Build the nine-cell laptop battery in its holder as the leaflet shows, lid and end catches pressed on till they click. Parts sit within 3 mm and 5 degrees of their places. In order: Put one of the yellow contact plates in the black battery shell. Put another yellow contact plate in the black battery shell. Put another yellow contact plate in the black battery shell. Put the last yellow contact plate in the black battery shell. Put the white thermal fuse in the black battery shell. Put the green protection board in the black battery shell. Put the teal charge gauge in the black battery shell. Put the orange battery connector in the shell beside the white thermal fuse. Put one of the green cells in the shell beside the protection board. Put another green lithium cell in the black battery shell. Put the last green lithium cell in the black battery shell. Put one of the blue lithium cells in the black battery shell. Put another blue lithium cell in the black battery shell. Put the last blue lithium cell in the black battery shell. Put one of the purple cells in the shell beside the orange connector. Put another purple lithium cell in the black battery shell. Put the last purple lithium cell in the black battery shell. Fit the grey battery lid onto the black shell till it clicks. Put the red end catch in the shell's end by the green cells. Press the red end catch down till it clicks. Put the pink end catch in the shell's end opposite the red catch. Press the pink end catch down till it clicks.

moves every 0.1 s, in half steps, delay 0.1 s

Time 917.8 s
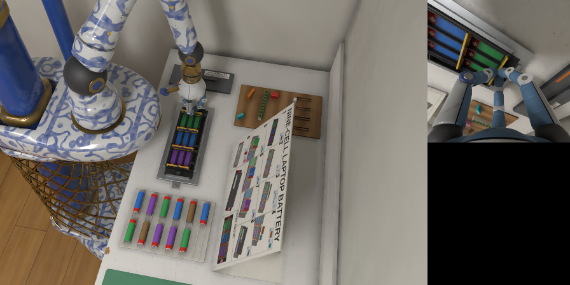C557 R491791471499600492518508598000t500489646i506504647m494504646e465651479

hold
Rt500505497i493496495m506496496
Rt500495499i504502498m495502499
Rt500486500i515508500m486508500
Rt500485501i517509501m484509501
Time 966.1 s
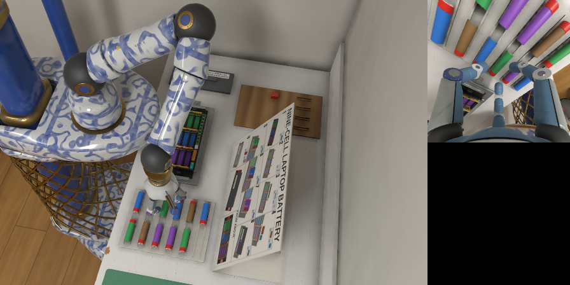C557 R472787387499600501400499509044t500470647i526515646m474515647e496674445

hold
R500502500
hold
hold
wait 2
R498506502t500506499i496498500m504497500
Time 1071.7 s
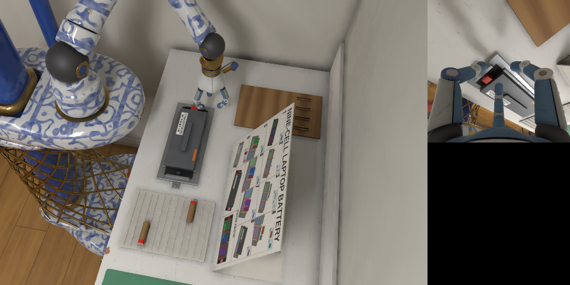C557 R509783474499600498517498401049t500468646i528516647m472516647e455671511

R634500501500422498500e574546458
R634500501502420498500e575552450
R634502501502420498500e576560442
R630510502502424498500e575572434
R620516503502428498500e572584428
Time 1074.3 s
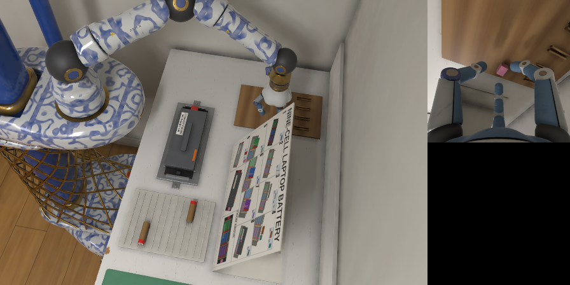C557 R557788464500600499596500472049t500468646i528516647m472516647e485692486

hold
R500506498t500505500i496497500m505497500
R499514496
R499520496t500505500i496497500m505497500
R499524496t500505500i495498500m505497500
R500520498t500505500i495498500m505497500
R500512500t500505500i495498500m505497500
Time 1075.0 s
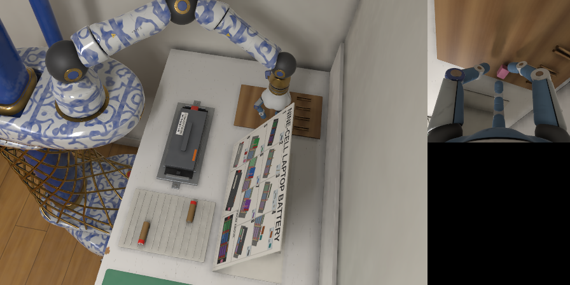C557 R557792464500600499596500471036t500474646i523513647m478513647e486694485

R500506502t500505500i495497500m505497499
Rt500505500i495497500m505497499
Rt500505500i500500499m501500499
Rt500505500i501500499
Rt500505500
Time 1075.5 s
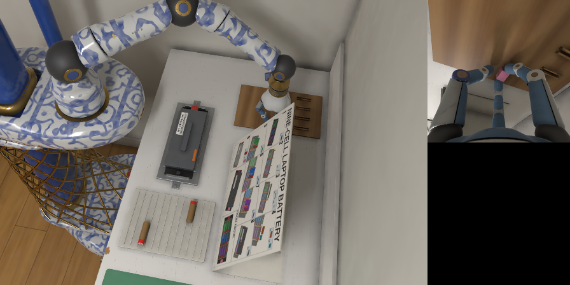C557 R557794464500600499596500471025t500482646i519511647m482510647e486695485

Rt500505500m501500500
Rt500505500i500501500
Rt500505500
Rt500505500
Rt500505500
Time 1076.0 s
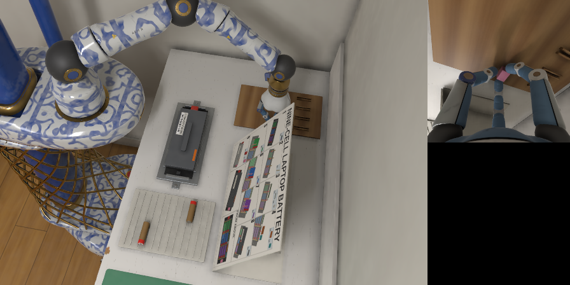C557 R557794464500600499596500472021t500490647i520511647m482510647e486695485

Rt500501500i499500500m501499500
Rt500502498i495497498m506497498
Rt500504496i491495496m509495495
Rm509495496
Rt500504498
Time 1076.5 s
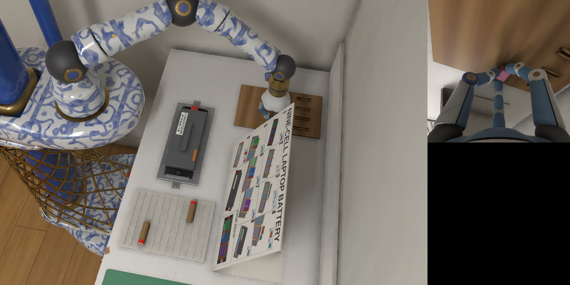C557 R557794464500600499596500472016t500494645i519510646m483509646e486695485

Rm507497497
R500498500
R500492500
R498484498500498500500
R491466497500494500500
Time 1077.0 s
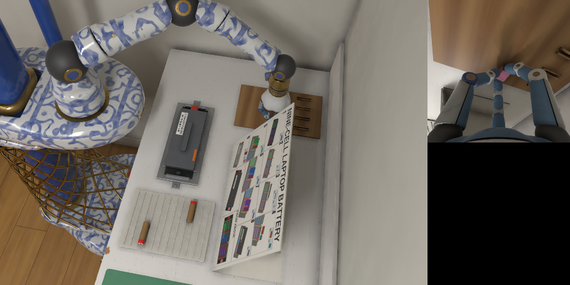C557 R557793464500600499596500472015t500494645i519510646m483508646e486695485

R479448495500488500500e480456513
R449444486500474500500e465432520
R417452475498456500500
R395472464498444500500
R384488455498438502500
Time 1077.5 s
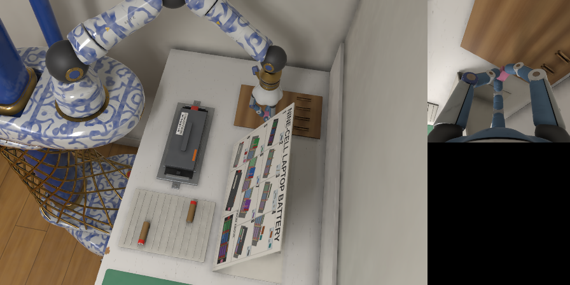C557 R546781461501600498600499492015t500494645i519510646m483508646e479680488

R384498447500434502500
R385500439500434502500
R390500430498434502500e467440444
R395500425498434502500
R400500420498434502500
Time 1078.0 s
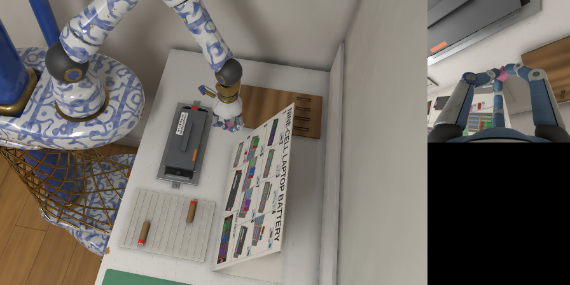C557 R516780446502600500587499550015t500494645i519510646m483508646e467658477

R404500414498434502500
R409504409498436502500
R416508404498436502500
R429516408500442502500
R441526422500450502500e498508423
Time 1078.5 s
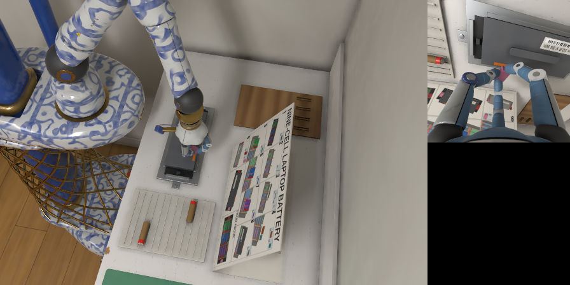C557 R490781423501600500542499591015t500494645i519510646m483508646e460648453

R464530449498468502500e508514448
R484530476498484500500e513516466
R495520491t500503499i492497497m508498497
R497510496
R500504500
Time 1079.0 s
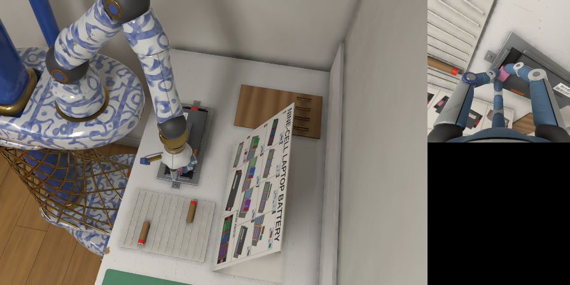C557 R481788411500600501517499599015t500494645i519510646m483509646e461651439

hold
hold
hold
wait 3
R500502502500498500500
R499504504
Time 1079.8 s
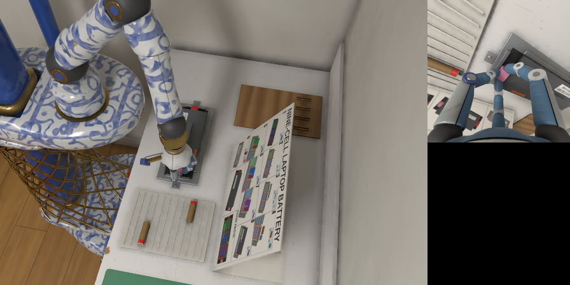C557 R481788411500600501517499598015t500494645i519510646m484509646e461651439

R497508507502498502500
R497508505502498502500
R498508502
R498510502
R500508500
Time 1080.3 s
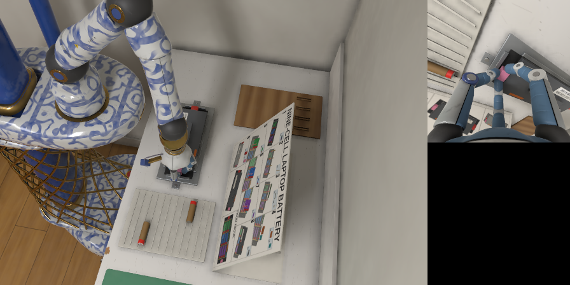C557 R481790412500600502516498599015t500494645i519510646m484509646e462652438

R500504500
hold
hold
Ri493498497m507497497
Rt500501499i497499499m503499499
Rt500499500i501500500m499500500
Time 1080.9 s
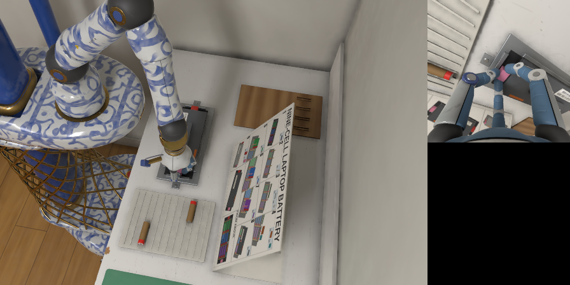C557 R481791412500600502516499599015t500494645i519510646m483509646e463653437

Ri501501500m499501500
Rt500498500i501501500m499501500
Rt500497500i502501500m498501500
Rt500496500i504502500m497502500
Ri503502500m496503500
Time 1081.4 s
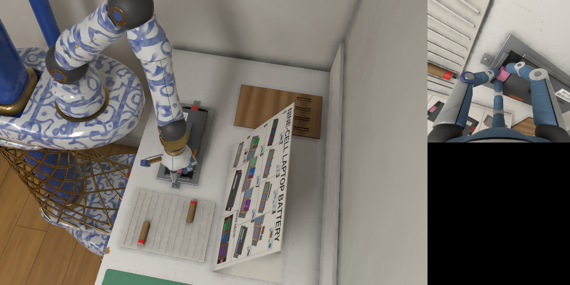C557 R481791412500600502516498599021t500491646i522511646m481510646e463653437

Rt500498500
Ri502502500
hold
R500496500
R500494500
R500486500
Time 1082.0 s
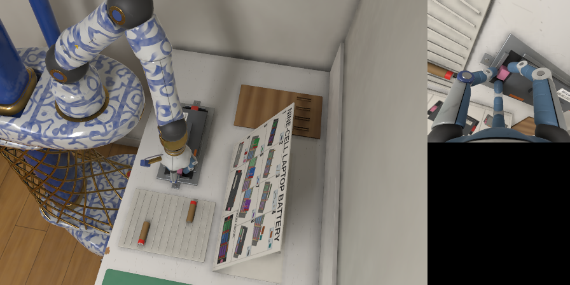C557 R481791412500600502516498599027t500489646i525513646m478512646e463653437

R500480500i499499500
R500482500t500494500i498499500m501499500
R500488498t500491501i497499501m502499500
R500494498i496499501m503498500
Ri496498501m504498501
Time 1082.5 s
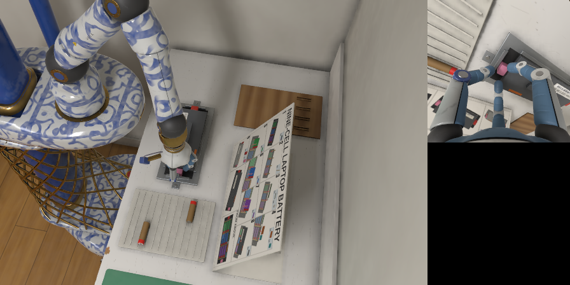C557 R481787412500600502516498599030t500482646i523512646m479512646e461650439

Ri496498500m503499500
hold
Rt500502500m502499500
R500500502t500505500i496498500m504498500
R501500506i496498500m504498500
R500500510498500500500t500505500i496498500m505497500
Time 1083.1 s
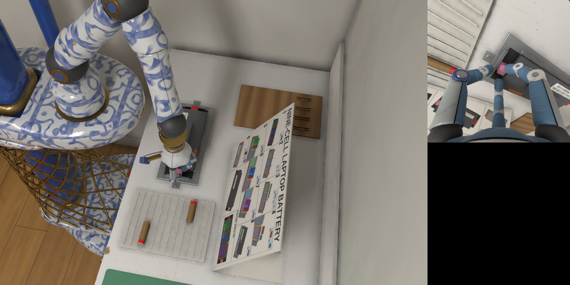C557 R481787412500600502516499599023t500482647i518510647m483510647e460650439

R500500512498502500500t500505500i495498500m504497500
R500500510t500505500i496498500m504497500
R501500506t500505500i495497500m505497500
Rt500505500i495497500m505498500
Rt500505500i495497500m505497500
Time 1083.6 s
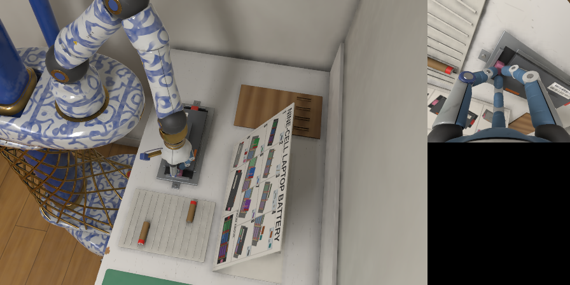C557 R481787414499600501517499599008t500490647i511507647m490506647e461650441

R500498500t500505500i495497500m505497500
Ri495497500
Rt500505498i495497497m506496497
Rt500506497i494496496m507496496
Ri495497497
R500502500i494496497m507495496
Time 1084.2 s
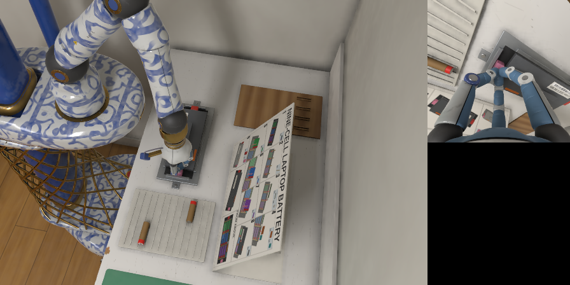C557 R481787415499600501517499599000t500494648i507504647m494504648e461650441

R500506500
R500510500
R500510500m507496496
R500510500m506496496
R500512500
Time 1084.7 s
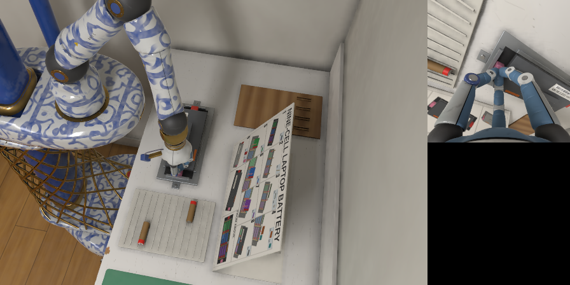C557 R481789415499600501517499599000t500494648i507504648m494504648e462651440

R500514500
R500518500m507496497
R500522500m507495497
R502500500i494496497
R500500500
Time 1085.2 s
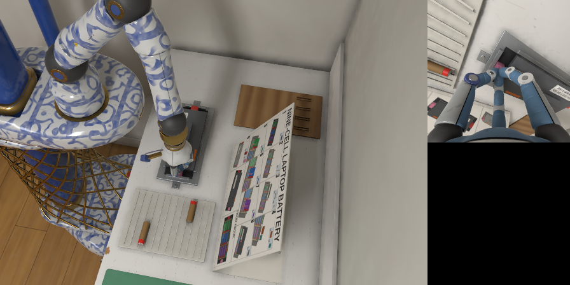C557 R481789415500600501517499599000t500494647i507504647m494504647e462651439

hold
hold
hold
hold
R498498500
R498494500t500502498i497498497m503498497
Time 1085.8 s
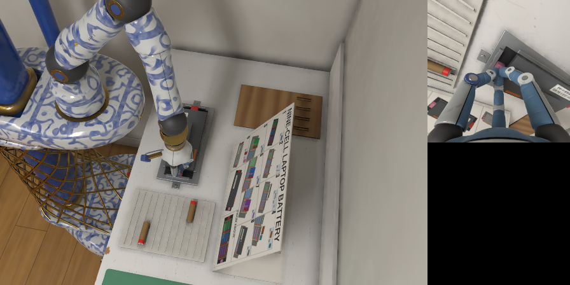C557 R481789414500600501517499599000t500494647i507504647m494504648e462651440

R500492500t500490500i508504499m492504499
R500488500t500479499i517509499m483510499
R500472500t500479500i518510500m481511500
R498456500
R498440500m493504500
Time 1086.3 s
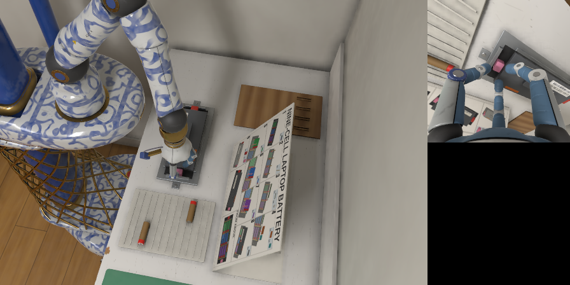C557 R481784414500600501517499599036t500473647i522512646m478513647e459649442

R500432500
R500436500i501501500
R498448500
R500468500e478488518
R500484500e494496513
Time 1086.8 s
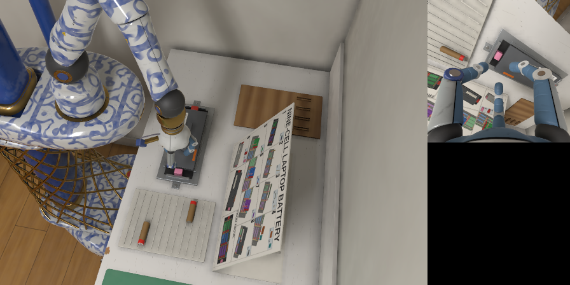C557 R481768414500600501517499599044t500470647i526515647m474515647e447641449

Re499498506
hold
hold
hold
hold
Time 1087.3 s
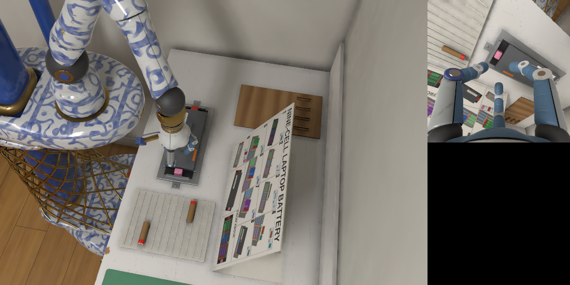C557 R481767415499600501517500599044t500470647i526515647m474515647e446640450

hold
hold
hold
hold
hold
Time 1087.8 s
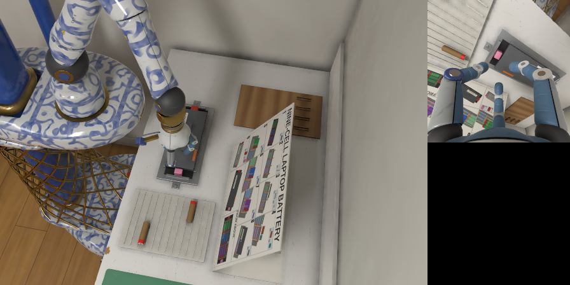C557 R481767415499600501517500599044t500470647i526515647m474515647e446640450

done
